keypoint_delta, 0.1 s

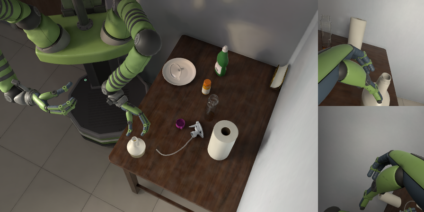R -363 982 615, 94 -15 32, 32 0 -95, 60, tips 15 3 145, 23 79 144, 6 79 144. L -150 1350 610, 6 66 -75, -99 15 5, 58, tips 15 -4 146, 23 -78 144, 6 -77 144. Camera 1487, -2 87 49, 100 3 0

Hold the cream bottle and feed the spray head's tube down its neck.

R500500500502500495499500504t500500500i500500501m500500500 L508490515506498494516505511t500500500i500500500m500500500
